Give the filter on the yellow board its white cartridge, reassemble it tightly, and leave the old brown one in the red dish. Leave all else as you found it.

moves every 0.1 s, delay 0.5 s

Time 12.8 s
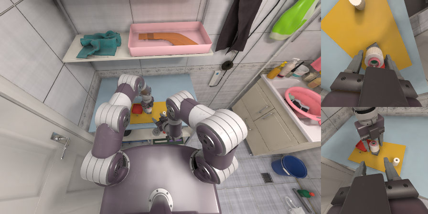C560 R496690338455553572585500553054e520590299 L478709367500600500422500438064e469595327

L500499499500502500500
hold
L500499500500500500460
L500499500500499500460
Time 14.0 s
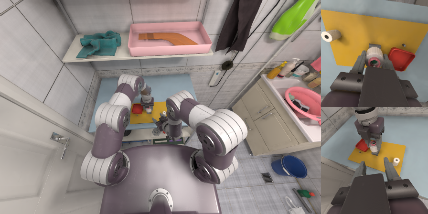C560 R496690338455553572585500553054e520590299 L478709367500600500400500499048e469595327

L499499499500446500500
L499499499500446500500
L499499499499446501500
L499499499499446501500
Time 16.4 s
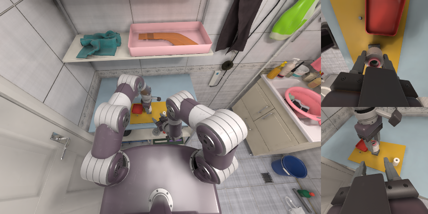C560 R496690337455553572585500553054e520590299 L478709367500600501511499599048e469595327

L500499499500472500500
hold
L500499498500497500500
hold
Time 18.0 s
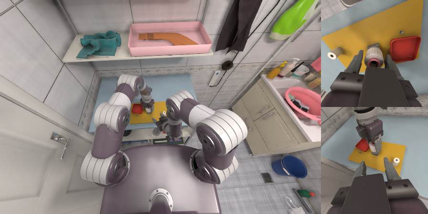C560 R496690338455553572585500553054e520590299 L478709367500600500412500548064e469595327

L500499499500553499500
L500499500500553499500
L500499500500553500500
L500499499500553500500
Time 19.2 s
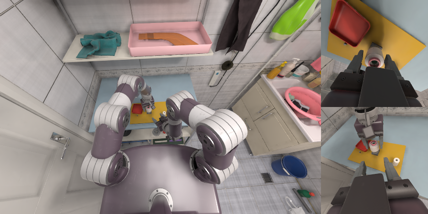C560 R496690338455553572585500553054e520590299 L478709367500600500596500527064e469595327

L501499499500553500500
L500499499500553500500
L500499500500553499500
L500499499500553499500
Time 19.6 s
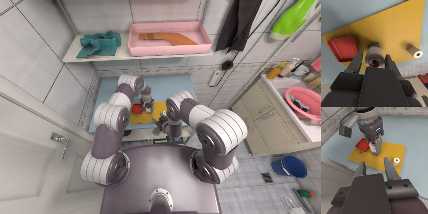C560 R496690338455553572585500553054e520590299 L478709367500600500586500449064e469595327

L500499499501553500500
L500499499501554500500
L500499499500554500500
L500499499500553500500
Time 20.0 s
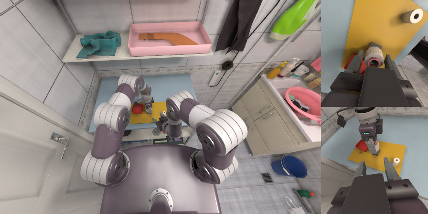C560 R496690338455553572585500553054e520590299 L478709367500600500512500401064e469596327

L500499499500553499500
L500499499500547499500
L500499499500536500500
L500499499501522500500
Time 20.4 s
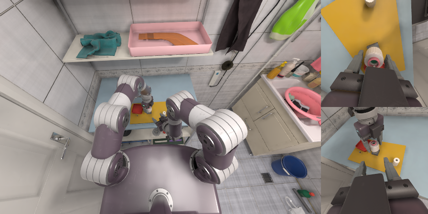C560 R496690338455553572585500553054e520590299 L478709367500600500436500423064e469595327

L501499499501509500500
L500499499500502500500
L500499499
L500499500500500500460
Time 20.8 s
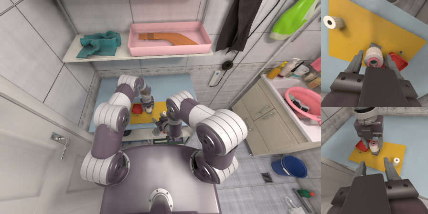C560 R496690338455553572585500553054e520590299 L478709367500600500401500486064e469596327

L500499500500500500460
L500499499500500500460
L500499499500500500490
L500499499500492500490
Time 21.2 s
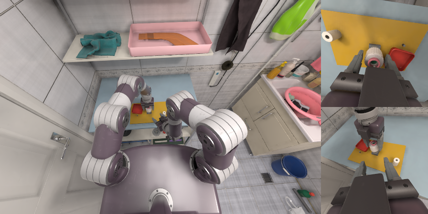C560 R496690338455553572585500553054e520590299 L478709367500600500400500500064e469595327

L500499499500479500490
L500499498500465500500
L500499498500454500500
L500499499500448501500
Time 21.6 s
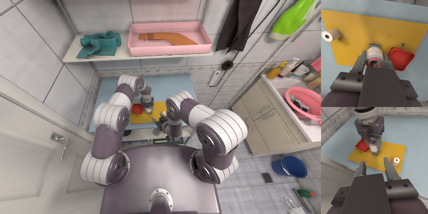C560 R496690338455553572585500553054e520590299 L478709367500600500400500500048e469596327

L500499499500446501500
L500499499500446500500
L500499499500446500500
L500499499500446501500
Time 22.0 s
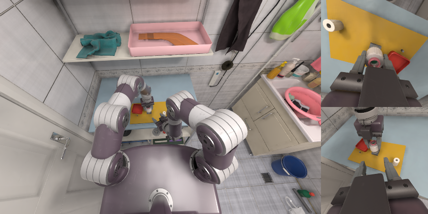C560 R496690338455553572585500553054e520590299 L478709367500600500404500471048e469595327

L500499499500446501500
L499499499500446500500
L499499499500445500500
L499499499500446501500
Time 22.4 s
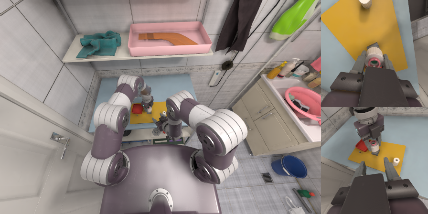C560 R496690338455553572585500553054e520590299 L478709367501600500464500407048e469595327

L499499499499446501500
L499499499500446500500
L499499498500446501500
L499499498500446501500
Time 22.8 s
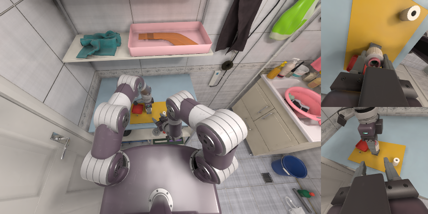C560 R496690338455553572585500553054e520590299 L478709367501600500535500406048e469595327

L499499499500446501500
L499499498499446500500
L499499498500446500500
L499499498500446501500
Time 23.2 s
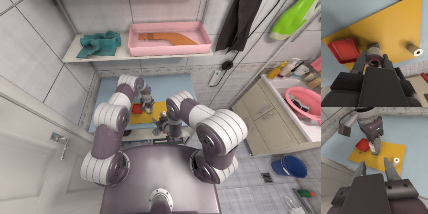C560 R496690338455553572585500553054e520590299 L478709367501600500593499462048e469595326

L500499498499446501500
L500499498499446501500
L500499498500446500500
L500499498500446500500
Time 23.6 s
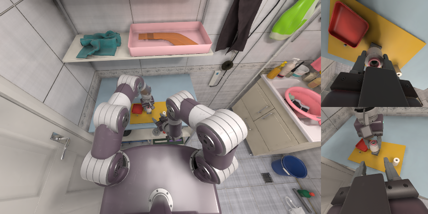C560 R496690337455553572585500553054e520590299 L478709367501600500586499551048e469595326

L500499498499446500500
L500499498499445500500
L500499498500445500500
L500499498500451500500
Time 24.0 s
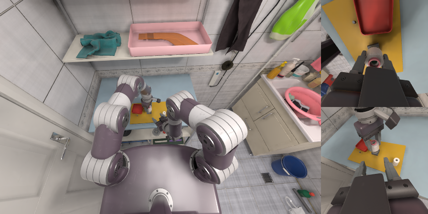C560 R496690337455553572585500553054e520590299 L478709367500600500521500598048e469595326

L500499498499460500500
L500499498499473500500
L500499498499488500500
hold
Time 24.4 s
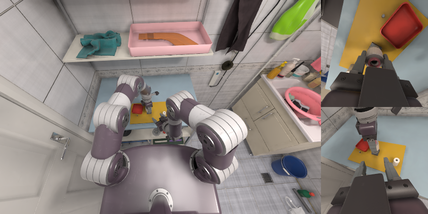C560 R496690337455553572585500553054e520590299 L478708367500600500442500581048e469595326

hold
L500499498500500500516
hold
hold
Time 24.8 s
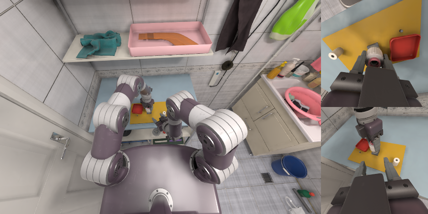C560 R496690337455553572585500553054e520590299 L478708367501600501410500543048e469595326

hold
L500499500500504500500
L500499500500521500500
L501499500500540500500
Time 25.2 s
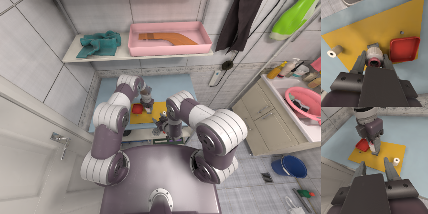C560 R496690337455553572585500553054e520590299 L478708367501600501409500541048e469595326

L501499499500550500500
L500499499500552500500
L500499499500552500500
L500499499500552500500
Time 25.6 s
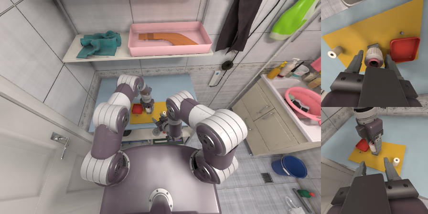C560 R496690338455553572585500553054e520590299 L478708367501600500412500547064e469595326

L500499499500553499500
L500499499500553499500
L500499499500553500500
L500499499500553500500
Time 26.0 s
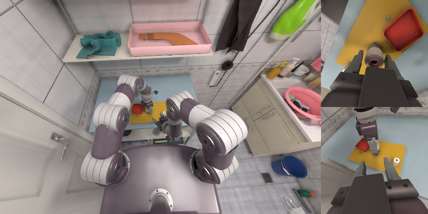C560 R496690338455553572585500553054e520590299 L478708367500600500467500594064e469595326

L500499499500552500500
L500500499500552499500
L500499499500553499500
L500499499500553500500
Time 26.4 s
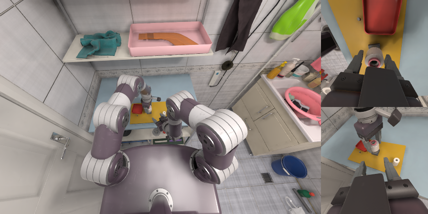C560 R496690338455553572585500553054e520590299 L478708367500600500545500589064e469595326

L500499499501553500500
L500499499500552500500
L500499499500552500500
L500499499500553500500
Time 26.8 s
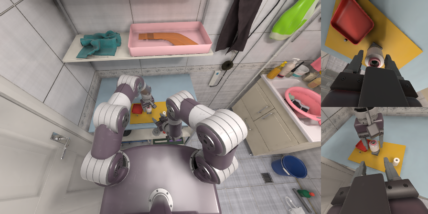C560 R496690338455553572585500553054e520590299 L478709367500600500592500539064e469595326

L500499499500553500500
L500499499500552499500
L500499499500552499500
L500499499501553500500
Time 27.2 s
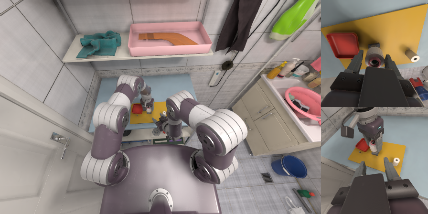C560 R496690338455553572585500553054e520590299 L478708367500600500588500452064e469595326

L501499499501553500500
L501499499500552500500
L500499499500553500500
L500499499500553500500
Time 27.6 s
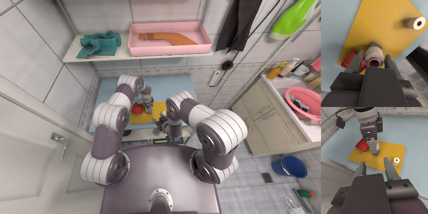C560 R496690338455553572585500553054e520590299 L478709367501600500527499404064e469595326

L500499499500552499500
L500499499500550499500
L500499499501542500500
L500499499501530500500
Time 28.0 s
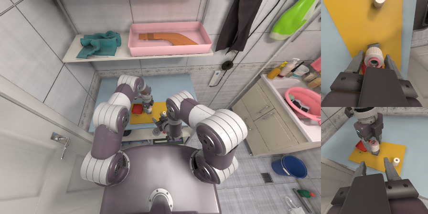C560 R496690338455553572585500553054e520590299 L478708367500600500449500414064e469595326

L500499499500516500500
hold
hold
L500499499500499500460
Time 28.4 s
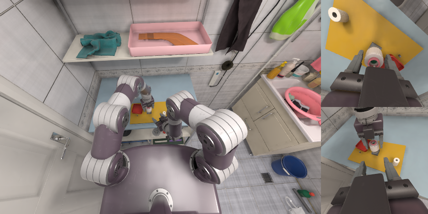C560 R496690338455553572585500553054e520590299 L478708367500600500406500466064e469595326

L500499499500500500460
L500499499500500500460
L500499499500500500490
L500499499500497500490
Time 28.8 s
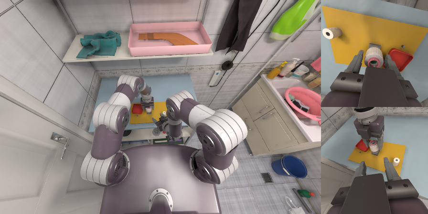C560 R496690338455553572585500553054e520590299 L478708367500600500400500495064e469595326

L500499499500486500490
L500499499500472500500
L500499499500460500500
L500499499500451501500
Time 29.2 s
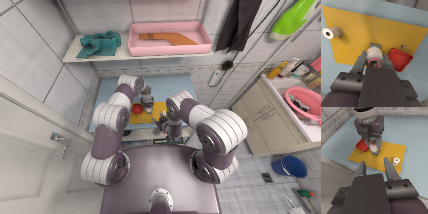C560 R496690338455553572585500553054e520590299 L478708367500600500400500494048e469595326

L500499499500447501500
L500499499500447501500
L499499499500447500500
L499499499500447500500
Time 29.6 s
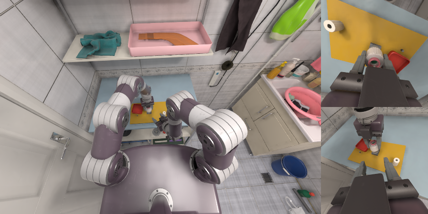C560 R496690338455553572585500553054e520590299 L478708367501600500406500465048e469595326

L499499499500447501500
L499499499500447501500
L499499499500447501500
L499499499499447501500
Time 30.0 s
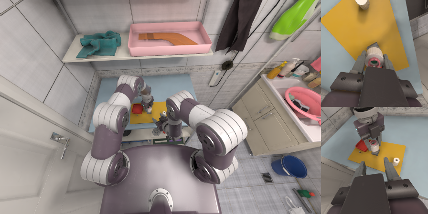C560 R496690338455553572585500553054e520590299 L478708367500600500459500409048e469595326

L499499499499447501500
L499499498500446501500
L499499498500447501500
L499499498500447501500
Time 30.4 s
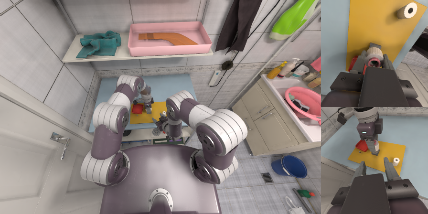C560 R496690338455553572585500553054e520590299 L478708367501600500538500408048e469595326

L499499498499447501500
L499499498499448500500
L499499498499455500500
L500499498500465501500
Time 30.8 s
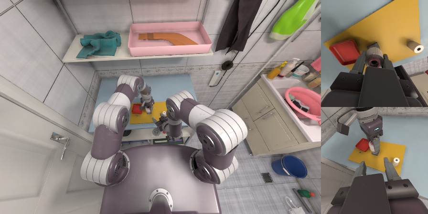C560 R496690337455553572585500553054e520590299 L478708367501600500593500464048e469595326

L500496498500481501500
L500492498500494500500
hold
L500498499
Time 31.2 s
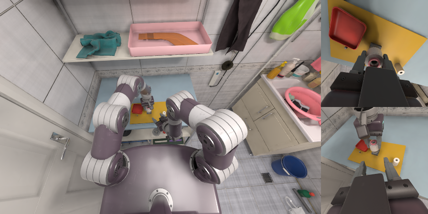C560 R496690337455553572585500553054e520590299 L478708367501600500594499533048e469595326

hold
hold
L500489499500506500500
L501479499500514500500
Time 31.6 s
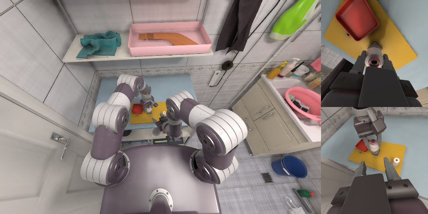C560 R496690338455553572585500553054e520590299 L478707367500600500579500562048e469594326

L508479502500526500500
L517485506500537500500
L528491511500543500500
L537496515500545500500
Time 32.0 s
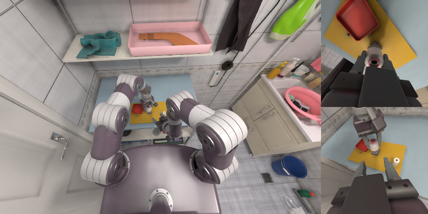C560 R496690337455553572585500553054e520590299 L478705367500600500581500559048e469592325

L537502514500546500500
L530507510500546499500
L519517506501546499500
L510527503501544499500
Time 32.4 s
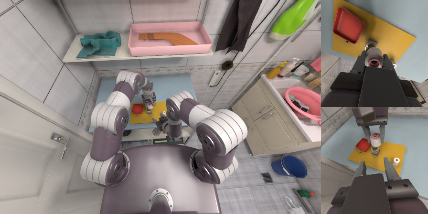C560 R496690338455553572585500553054e520590299 L485698370500600500599500511048e473589325

L504534501501536499500
L500536499500526499500
L499529499501515500500
L499520499501505500500
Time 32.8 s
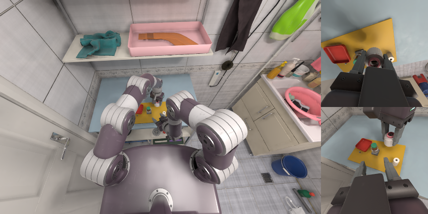C560 R496690338455553572585500553054e519590299 L498702375500600500583500444048e479599325

L500510499
hold
hold
hold
